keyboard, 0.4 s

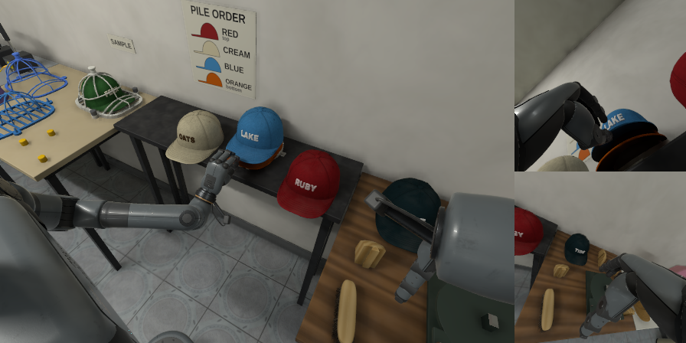R 251 373 181, -1 100 0, 81 0 58, 96, tips 17 -13 122, 29 106 123, 6 107 125, -18 107 121. L -62 578 648, 48 7 87, -8 100 -3, 11, tips 17 -19 124, 24 -46 119, 6 -47 117, -13 -46 114. Base. Camera 656, 1 70 71, 100 -1 0

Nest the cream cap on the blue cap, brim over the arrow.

L> a57 f2 s65 k1 x1 thumb 1 -1 0
